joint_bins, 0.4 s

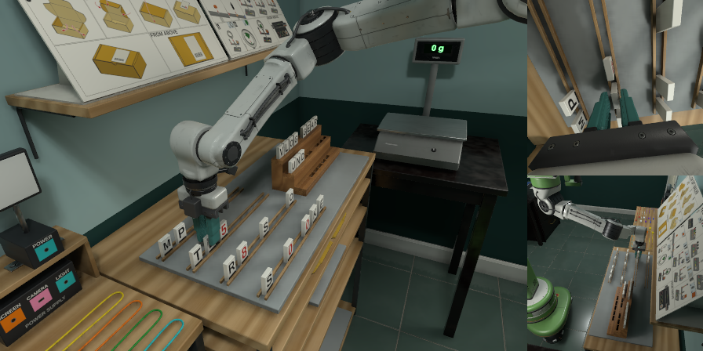R joints 23 79 -119 89 78 -61 -11, 861 127 55, 0 0 -100, -99 12 0, 21. Torso joints 549. Base. Camera 511 656 520, 33 -83 -46, -94 -35 -4

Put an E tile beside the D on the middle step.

128 128 128 128 128 128 128 0 128 128 128 128
